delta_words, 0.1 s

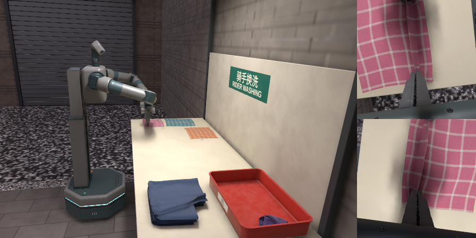R -267 754 2286, -2 99 13, 98 -1 20, 2. L -304 753 2479, 3 99 -12, -98 0 -20, 2. Base. Camera 775, 1 29 96, 100 -4 0

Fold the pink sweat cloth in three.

R right 3 down 1 close 2 L right 2 down 1 close 2
